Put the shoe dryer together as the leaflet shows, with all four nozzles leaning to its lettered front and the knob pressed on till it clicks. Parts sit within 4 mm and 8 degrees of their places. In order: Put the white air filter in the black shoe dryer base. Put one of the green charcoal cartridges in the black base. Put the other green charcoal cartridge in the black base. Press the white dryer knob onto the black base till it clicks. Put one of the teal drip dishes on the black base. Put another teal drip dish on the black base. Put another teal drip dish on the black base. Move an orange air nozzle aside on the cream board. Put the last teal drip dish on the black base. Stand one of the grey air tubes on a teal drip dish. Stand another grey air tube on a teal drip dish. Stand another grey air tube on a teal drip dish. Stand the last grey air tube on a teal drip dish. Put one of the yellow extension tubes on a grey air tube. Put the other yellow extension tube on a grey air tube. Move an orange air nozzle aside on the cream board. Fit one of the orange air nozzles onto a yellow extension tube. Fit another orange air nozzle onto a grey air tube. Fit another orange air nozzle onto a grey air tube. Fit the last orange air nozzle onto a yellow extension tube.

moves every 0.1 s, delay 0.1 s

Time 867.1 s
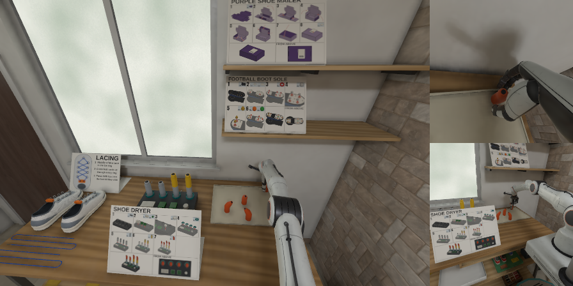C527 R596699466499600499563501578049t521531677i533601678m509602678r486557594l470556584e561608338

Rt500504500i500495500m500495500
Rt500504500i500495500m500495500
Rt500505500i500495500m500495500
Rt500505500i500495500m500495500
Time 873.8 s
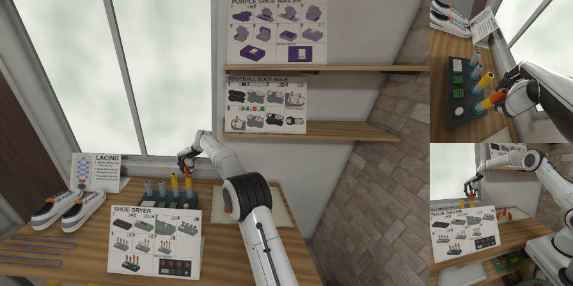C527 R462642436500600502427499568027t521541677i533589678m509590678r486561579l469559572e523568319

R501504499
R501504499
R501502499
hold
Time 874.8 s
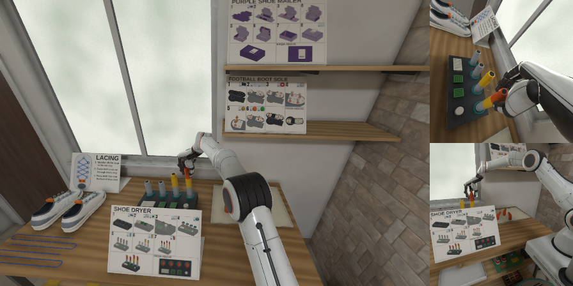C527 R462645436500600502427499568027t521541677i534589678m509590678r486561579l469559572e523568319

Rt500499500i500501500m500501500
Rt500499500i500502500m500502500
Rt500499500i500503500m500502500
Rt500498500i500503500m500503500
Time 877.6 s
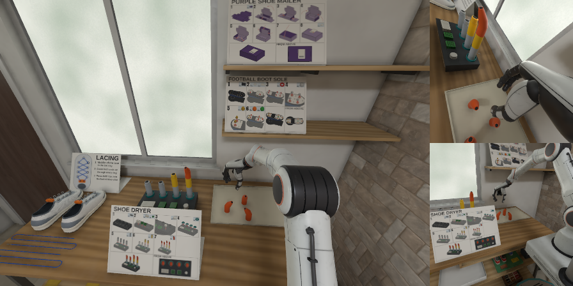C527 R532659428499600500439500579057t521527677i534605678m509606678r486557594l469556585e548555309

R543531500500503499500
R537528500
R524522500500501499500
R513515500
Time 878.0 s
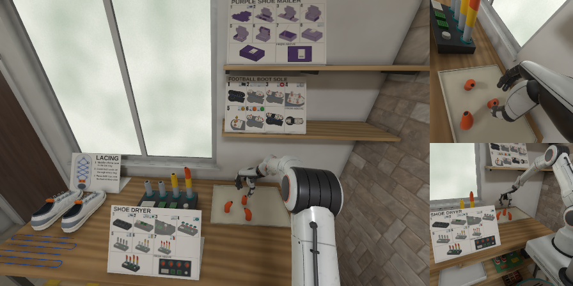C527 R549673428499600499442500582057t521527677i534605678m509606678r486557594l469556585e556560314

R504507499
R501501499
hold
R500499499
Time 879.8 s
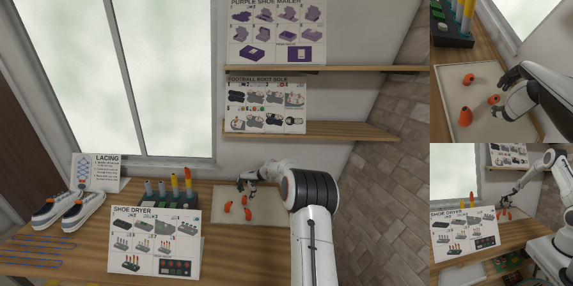C527 R551680430500600499444501583057t521527677i534605678m509606678r486557594l469556585e557564318

R501535510
R501531509
R501524507
R501515505
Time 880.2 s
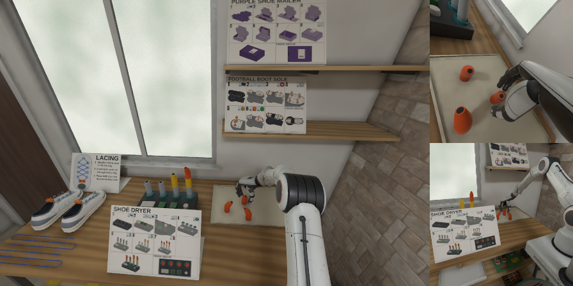C527 R551696435500600498444502583057t521527677i534605678m509606678r486557594l469556585e559576326

R501507502
R500502500
hold
hold
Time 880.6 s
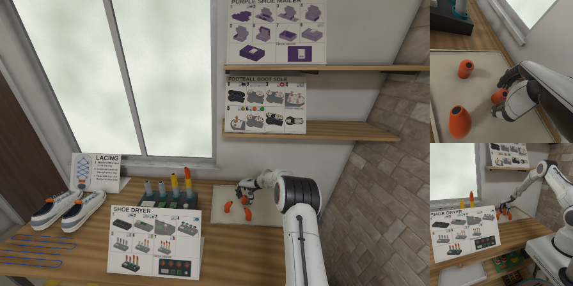C527 R551699436500600499444501583057t521527677i534605678m509606678r486557594l469556585e559577327

Rt500504500i500497500m500496500
Rt500506500i500495500m500494500
Rt500506500m500494500
Rt500505500i500495500m500494500
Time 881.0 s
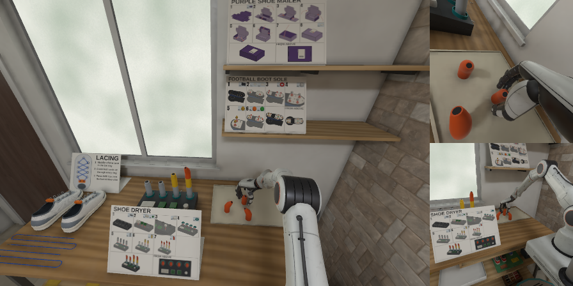C527 R551699436500600499444501583048t522532677i534602678m509601678r486557594l469556585e559577327

Rt500505500i500495500m500494500
Rt500505500i500495500m500494500
Rt500505499i500495500m500494499
Rt500505499i500495500m500494499
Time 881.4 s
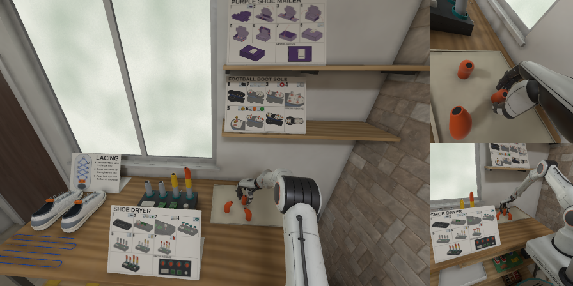C527 R551699436500600499444501583034t522538677i534595678m509593678r486557594l469556585e559577327

Rt499505500i500495500m500494500
Rt499499500i500495500m499500500
Ri500495500m500501499
Ri500495500
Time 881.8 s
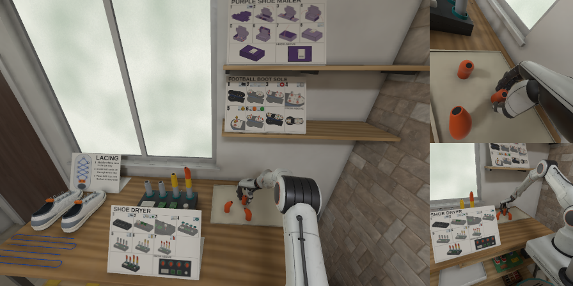C527 R551699436500600499444501583031t521538677i534589678m509592678r486557594l469556585e559577327

Rt500505499i500499499m500498499
Rt501510498i499499499m500495499r500500497l501500498
R501497499r500500496l501501496
R501486499t501509498i499497499r500500496
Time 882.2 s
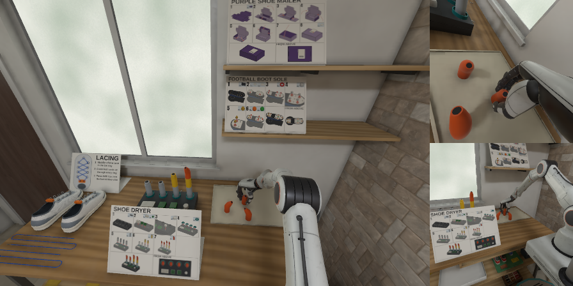C527 R551699436500600499444501583028t521540676i534588678m509591678r486557592l470556583e559577327

R500473499t501509498i499495499m500494498r500500496l501501496
R499459498t501511498r500500496l501501497
R498450494t501510498r500501496l501501497
R495444488t501511498m499493498r500501496l500501497
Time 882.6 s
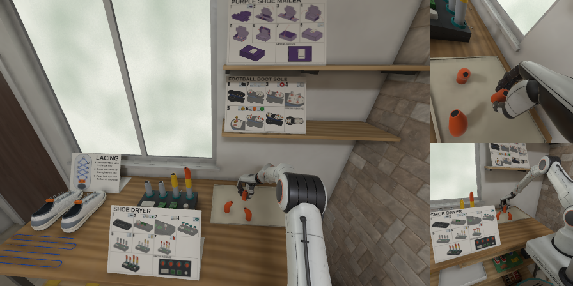C527 R551686435500600500444500583027t522541676i533588678m509591678r486557587l470557578e558572323

R492444481t501512497i499494498r500501496l500500497
R488446472t501514497i499493498m500492497r499501496l500501497
R485451466m500492497l500501497
R485458466r499502498
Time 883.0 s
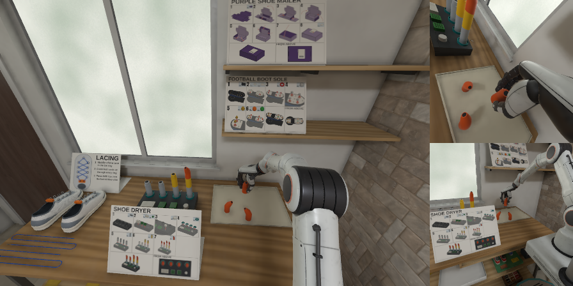C527 R547661425500600501445500583027t522541676i534588678m509591678r486558581l469559574e554553306

R487465470r500502498l500501498
R491476478
R493484484498500501500
R497492491
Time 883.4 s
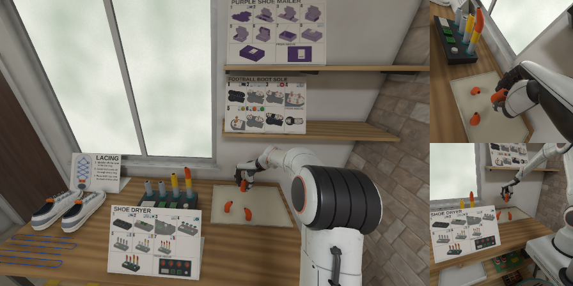C527 R543650416500600501445500583027t522541677i534588678m509591678r486560580l469560572e552546297

hold
Rt500511497i499495498m500493497r499501499
R500500499t500509498i499496499m500494498
B500501500
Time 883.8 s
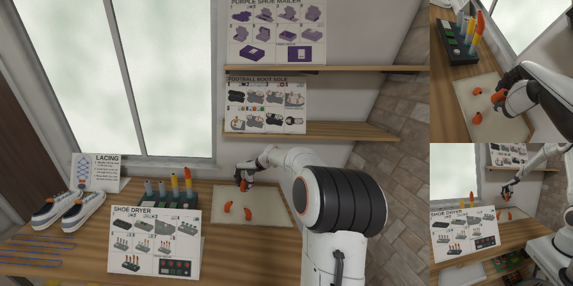C527 R542649414500600499445501583027t522541677i534588678m509591678r486560579l469560572e551545295

Rr500501500 B500508500
B500522500
B499537500
Rt499509498 B499548500
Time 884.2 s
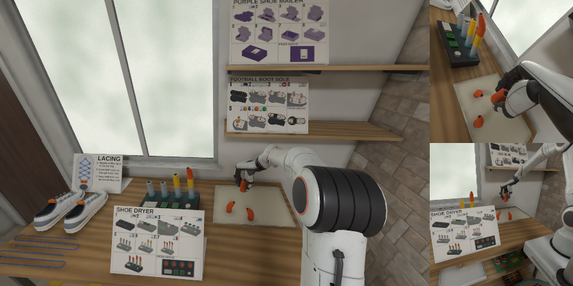C527 R542649414499600499445500583027t522541677i533588678m509591678r486561579l469560572e550546295

B499555500
B499557500
Rm500494497 B499554500
B499548500
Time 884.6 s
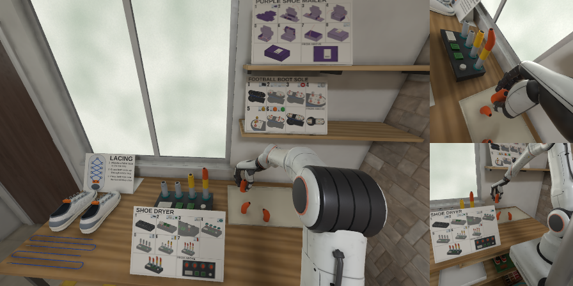C527 R542649414500600499445501583027t521541677i533588678m509591678r486561579l469560572e551546295

B499536501
B499522501
hold
Rt501509498
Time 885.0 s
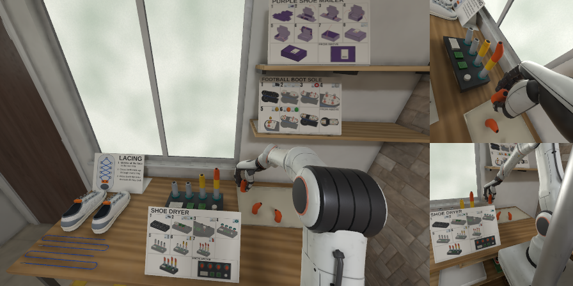C527 R543649414500600499445501583027t521541677i533588678m509591678r486561579l469560572e552545295

hold
hold
hold
hold
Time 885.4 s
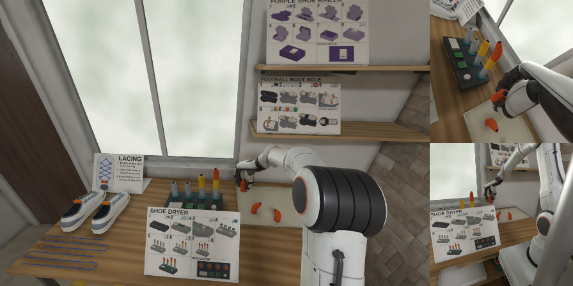C527 R542649414500600499445501583027t521541677i533588678m509591678r486561579l469560572e551546295

hold
R496492497
R489486494
R475487488t500510498m499493498
R462493483
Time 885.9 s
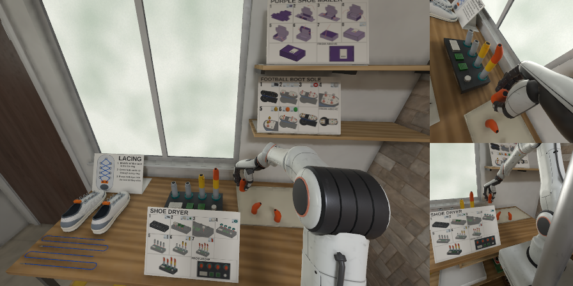C527 R538645413500600499445500583027t521541677i533588678m509591678r486561579l469560572e549544291

R451499477t500511497m500493497
R444502475t501513497i500495498m500492497
R440503474501499501500t501514496i500494498
R439503477
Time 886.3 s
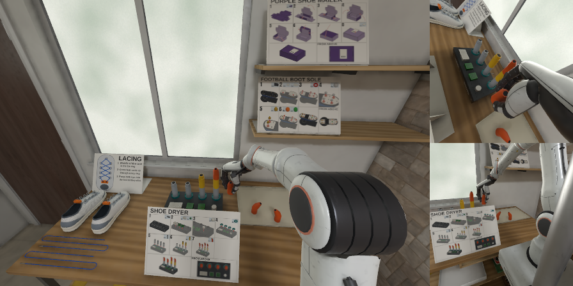C527 R516646403500600499445500583027t521541677i534587678m509590678r486561579l469560572e543540283

R439502483
R436503489500499501500
R437503499501499501500
R436503509
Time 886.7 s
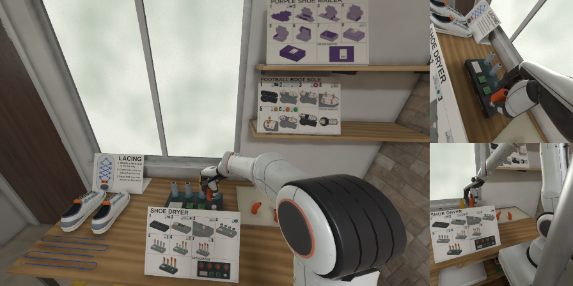C527 R489647397500600500444500583026t521541676i534587678m509591678r486561579l469560572e536540283

R440503521501499502500
R445503532
R450503541
R455503545502500502500
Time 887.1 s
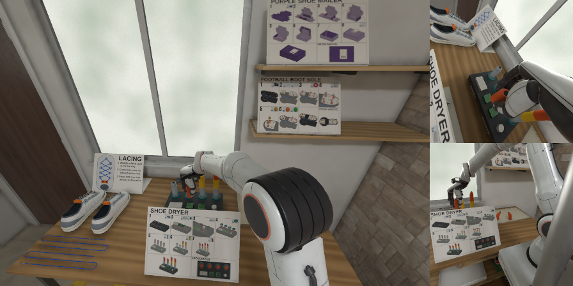C527 R464649408500600500443500582026t521541676i534587678m509591678r486561579l469560572e525549297

R459502547m500491496
R462502545
R466502542502499502500
R471504536
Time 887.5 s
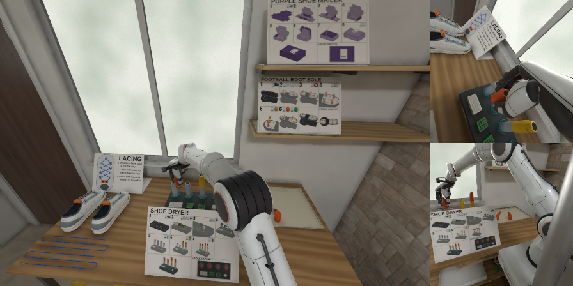C527 R445651427499600500443499582026t521541676i534587678m509590677r486561579l469560572e514567314

R479506528
R488509517
R497505508
R501501503
